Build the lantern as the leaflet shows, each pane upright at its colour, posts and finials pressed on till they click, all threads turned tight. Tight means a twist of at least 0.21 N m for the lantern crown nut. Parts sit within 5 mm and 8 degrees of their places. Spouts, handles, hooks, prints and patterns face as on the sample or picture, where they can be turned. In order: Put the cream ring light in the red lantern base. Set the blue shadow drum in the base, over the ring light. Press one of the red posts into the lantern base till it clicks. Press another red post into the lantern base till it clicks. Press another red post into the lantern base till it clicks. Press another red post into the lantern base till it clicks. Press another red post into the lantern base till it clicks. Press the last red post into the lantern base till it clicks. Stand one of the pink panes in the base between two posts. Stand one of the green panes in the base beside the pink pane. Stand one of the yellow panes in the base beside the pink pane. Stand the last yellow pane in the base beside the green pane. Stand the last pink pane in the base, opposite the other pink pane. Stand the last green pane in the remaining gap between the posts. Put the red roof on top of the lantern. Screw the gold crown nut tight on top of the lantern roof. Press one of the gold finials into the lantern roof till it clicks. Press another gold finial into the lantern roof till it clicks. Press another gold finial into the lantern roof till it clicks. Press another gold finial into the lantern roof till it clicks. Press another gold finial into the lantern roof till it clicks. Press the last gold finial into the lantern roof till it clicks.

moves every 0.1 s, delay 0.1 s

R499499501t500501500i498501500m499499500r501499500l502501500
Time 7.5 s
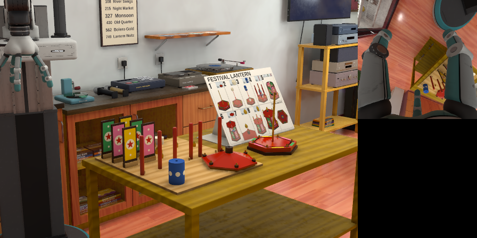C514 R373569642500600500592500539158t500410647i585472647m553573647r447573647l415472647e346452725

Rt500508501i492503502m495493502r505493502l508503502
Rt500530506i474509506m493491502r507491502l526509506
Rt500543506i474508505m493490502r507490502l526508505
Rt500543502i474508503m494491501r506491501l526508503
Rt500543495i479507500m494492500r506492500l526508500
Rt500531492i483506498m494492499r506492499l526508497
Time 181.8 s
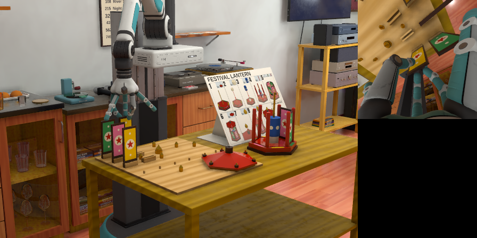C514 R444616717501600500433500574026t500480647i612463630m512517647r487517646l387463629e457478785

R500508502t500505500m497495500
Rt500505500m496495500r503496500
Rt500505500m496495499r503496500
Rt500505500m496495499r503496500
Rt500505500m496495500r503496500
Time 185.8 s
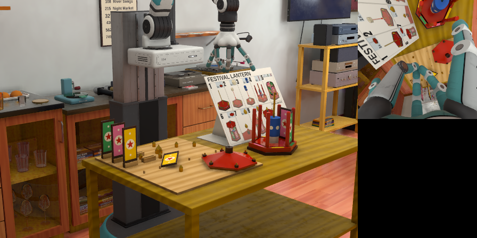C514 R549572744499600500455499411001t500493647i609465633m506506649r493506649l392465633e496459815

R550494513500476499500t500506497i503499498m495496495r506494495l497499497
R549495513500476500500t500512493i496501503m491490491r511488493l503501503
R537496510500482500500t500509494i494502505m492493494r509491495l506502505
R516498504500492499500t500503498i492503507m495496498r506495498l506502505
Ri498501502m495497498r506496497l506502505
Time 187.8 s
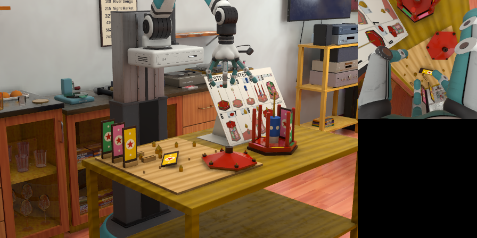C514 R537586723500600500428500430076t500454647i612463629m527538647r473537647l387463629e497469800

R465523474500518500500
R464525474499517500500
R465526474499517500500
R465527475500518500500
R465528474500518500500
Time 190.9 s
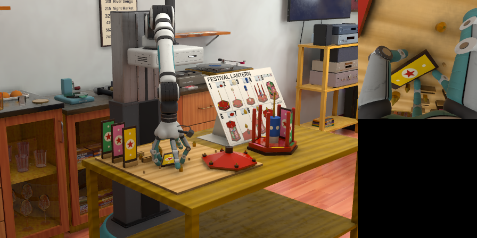C514 R488648684500600500400500505076t500454647i612463629m527538647r473537647l387463629e479523764

R507499501
R507499501
R508499501
R507498501
R506499501
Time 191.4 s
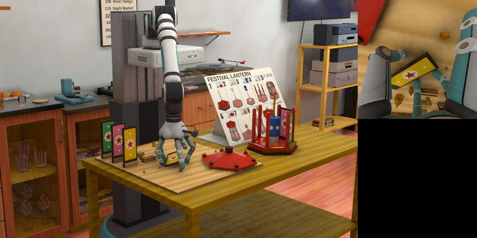C514 R492648684500600501400500505076t500454647i612463629m527538647r473537647l387463629e481523764

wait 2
Rm500499500
hold
Rt500502500m499498500r501498500
R498498501t500505500m497496500r503496500
R497498501t500508500m495493500r505493500
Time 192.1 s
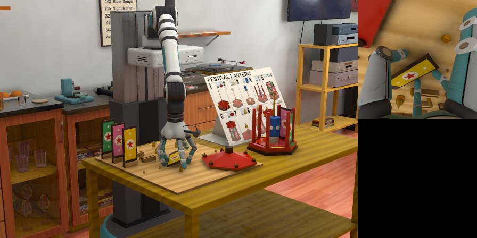C514 R493648684500600500400500505072t500456647i612463629m526536647r474536647l387463629e482523764

R496498501t500510500m494492500r507491500
R496499501t500502500m499499500r501498500l501500501
R496499501499500499500t500502499i498501502m499499499r501498499l502501502
R497499502t500507498i494502505m496495498r504495498l504502504
R497498502i494502505m495493498r505494498l506502506
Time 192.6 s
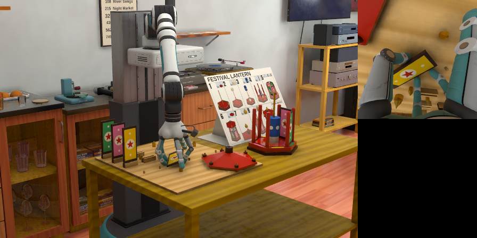C514 R491648684501600500400501505056t500465646i611464631m522530646r479529646l388464630e480522764

Rt500507498i494502505r504494498l507502506
Rt500506498i494502505m497495499r503495499l507502506
Ri494502505r502495499l506502505
Rt500504499i494502504m498497499r502496499l506502505
Ri494502504m498497499r502497499
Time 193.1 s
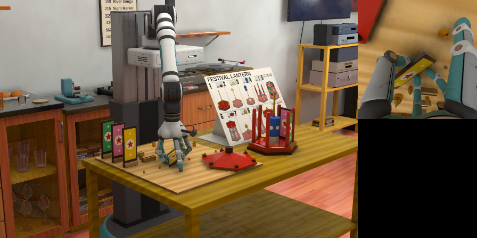C514 R491648684501600500400501505039t500474644i601467639m517523644r483522645l396466637e480522764

Rt500502500i494502504m498498500
R500497501t500499501i494502504m500499501r501500501l502501501
R500496501t500497501i496501502m501501501r499501501l499500500
R500495501500499500500t500496502i500500499m501502501r498502501l497499498
R500495501i503499498m501502501r498502501l494498496
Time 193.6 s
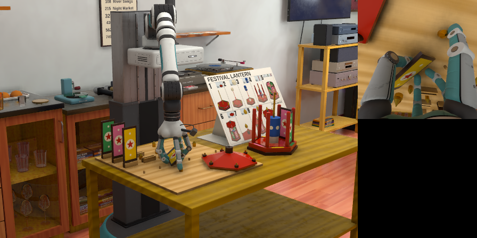C514 R491647684501600500400501504039t500473644i594469643m516522645r484522645l400467640e480521764

R500495501500499500500t500497501i506498496m501502501l494498496
R499494501i507498496m502502501r499502501l495499496
R499493501500499500500i507498495l495499496
R499493501500498500500i506498496
R498494501i505498496r499501500
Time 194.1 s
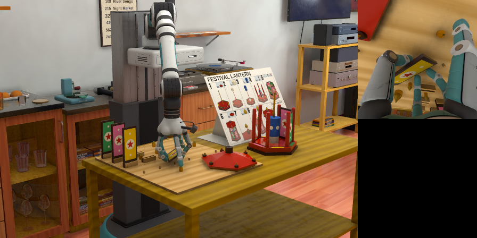C514 R490644683501600500400501502045t500470646i603467637m518524646r482525646l393465634e480519764

R497494501500498500500t500498501i510497492m501502500r499502500l494498495
R497494500500498500500
R496494500500498500500
R495494500500497500500
R495494500500497500500
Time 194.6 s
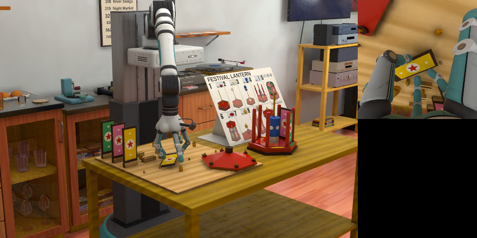C514 R488641683501600500400501497048t500468646i613464629m519526646r481526646l388464630e479518765

R495494500500497500500
R495495500500497500500
R497497501
hold
hold
R500501505500505500500t500497500m501502500r498502500
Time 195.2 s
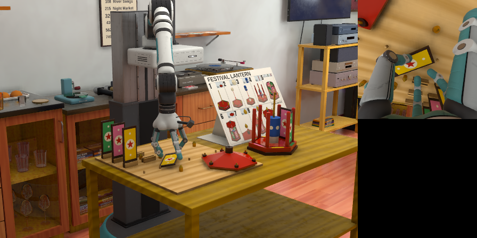C514 R486640683501600500400501494049t500468646i613464629m519526646r481526646l387464630e478517765

R500503508500510500500t500494500m503505500r496504500
R500503509499512500500t500491500m505507500r494507500
R500504509499512501500t500490500m507509500r494509500
R500505507500508501500t500492500r495507500
R500506503
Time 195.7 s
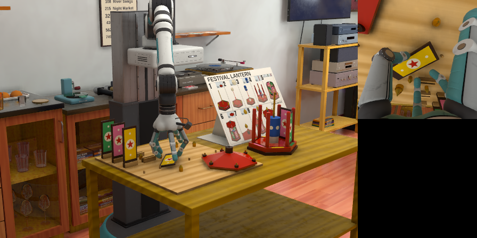C514 R486642686500600500401500512069t500457647i613464629m525534646r475534646l387464630e478515765

R500507501
R500507501
R500506501
R500505501
R500503501
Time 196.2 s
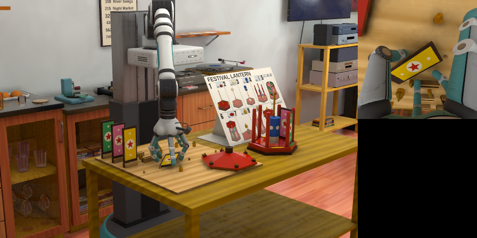C514 R486646686500600500401500513075t500454647i613464629m527537646r473537646l387464630e478518764

R499502502
hold
R500499501
R502499501
R504499501500501500500
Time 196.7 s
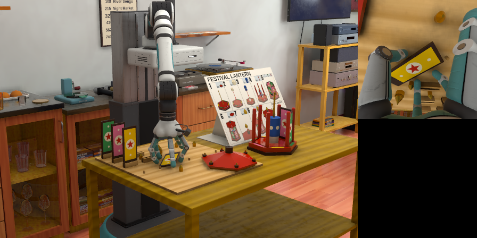C514 R486647686500600500401500513075t500454647i613464629m527537646r473537646l387464630e478519764

R506499501500502500500
R507499501500503500500
R507499501500504500500
R508498500500504500500
R508498500500505500500
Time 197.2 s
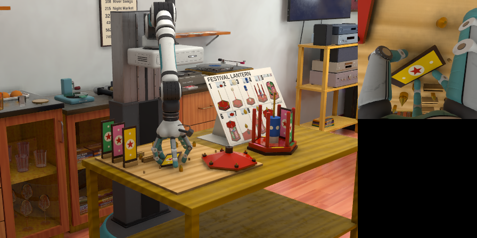C514 R490648686500600500402500518075t500454647i613464629m527537646r473537646l387464630e480520764

R508499500500505499500
R508499500499505499500
R507499500499504500500
R505499500500503500500
R503499500500503500500
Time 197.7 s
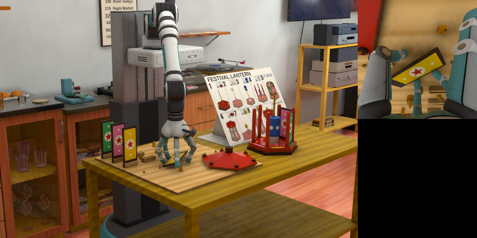C514 R494647686500600500404500526076t500454647i613464629m527537646r473537646l387464630e482521764

Rm500500501
Rr500500501
R500499501
hold
Rt500502500m499498500r501498500
R499500501t500505500m497495500r503495500
R498500501
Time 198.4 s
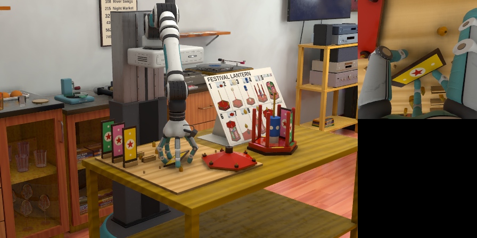C514 R495647685500600500404500528073t500456647i613464629m527537647r474536647l387464630e483521764

R497500502t500505500m497495500r503495500
R497500502t500505500m496495499r504495499
R498500502t500505500m496495499r504495499
R498500502t500505500m496496500r504495500
R497500502t500505500m497496500r503496500
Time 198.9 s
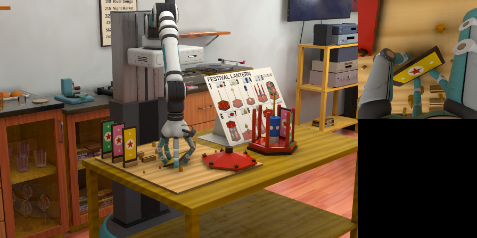C514 R493647686500600500404500528059t500464646i613464629m523531646r478531647l387464630e482520764

R497500502t500505500m497496500r503496500
R498500502t500505500m497496500r503496500
R498500502t500505500m497496500r503496500
R497500502t500505500m497496500r503496500
R497500502t500505500m497496500r504495500
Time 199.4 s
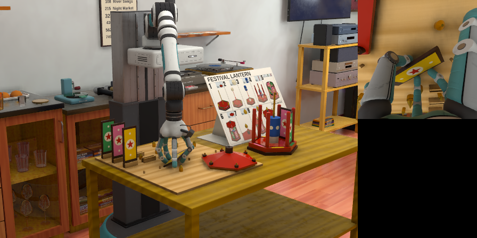C514 R492648686500600500404500528046t500472647i613464629m519526647r481526647l387464630e481520764

R498500502t500505500m497496500r504495500
R498499502t500505500m497496500r504495500
R497499502t500505500m498498500r501499499
R497499502t500505500m500501500
R497499502t500505500
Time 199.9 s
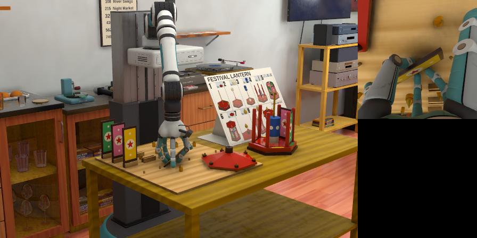C514 R490648687500600500404500528034t500480647i613464629m516522647r484522646l387464630e480519764

R496499502t500505500m501501500
R496499502t500505500
R497499502t500505500
R497499502t500505500
R497498502t500505500
